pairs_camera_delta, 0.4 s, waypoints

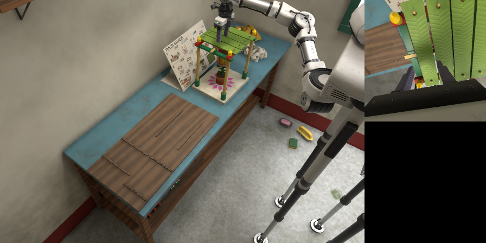R 211 -445 1401, 1 64 77, 64 -59 49, 57. Base. Camera 1189, -1 -65 -76

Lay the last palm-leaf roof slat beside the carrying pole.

position x=+58 y=+32 z=-68 rotation rx=-0.1 ry=+0.0 rz=+0.0 grip=+23 | base forward=+0 left=+0 turn_left=+0.0
